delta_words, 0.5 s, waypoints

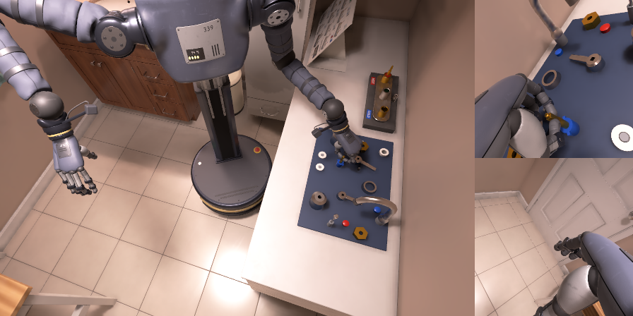R -495 688 351, 0 100 0, 21 0 -98, 96, tips 15 -12 123, 21 106 124, 4 106 125, -13 107 122, -28 104 102. L 334 947 499, 4 100 -6, -64 8 76, 0, tips 17 -35 106, 19 -54 108, 7 -45 63, -11 -43 56, -22 -42 51. Base. Camera 1011, -7 87 48, 100 8 0

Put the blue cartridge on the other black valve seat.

R right 0t500500500 L right 13 up 111 away 14 cw 2 open 1t502486492i503513491m500501500r500500500l500500500 B500500500
